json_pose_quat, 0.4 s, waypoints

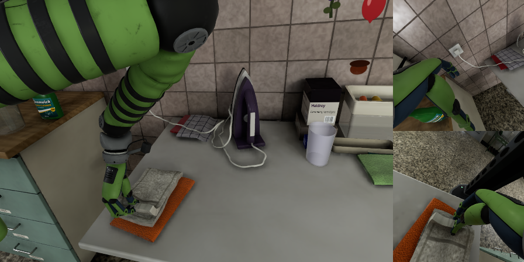R 361 -334 791, 25 -4 -97, -95 17 -26, 4, tips 15 26 147, 23 44 143, 6 45 143. L 654 -24 1116, 0 0 -100, -100 0 0, 118, tips 15 27 141, 23 -110 144, 6 -110 144. Camera -40 -685 1290, 82 28 -49, 26 -96 -10
{"right": {"position": [0.361, -0.334, 0.791], "rotation": [0.083, -0.638, 0.759, -0.099], "gripper": 0.004, "thumb": [0.015, 0.026, 0.147], "index": [0.023, 0.044, 0.143], "middle": [0.006, 0.045, 0.143]}, "left": {"position": [0.654, -0.024, 1.116], "rotation": [0.000, -0.707, 0.707, 0.001], "gripper": 0.118, "thumb": [0.015, 0.027, 0.141], "index": [0.023, -0.110, 0.144], "middle": [0.006, -0.110, 0.144]}}

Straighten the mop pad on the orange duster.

{"right": {"position": [0.359, -0.334, 0.790], "rotation": [0.085, -0.636, 0.760, -0.101], "gripper": 0.009, "thumb": [0.015, 0.022, 0.147], "index": [0.024, 0.057, 0.144], "middle": [0.006, 0.058, 0.144]}}
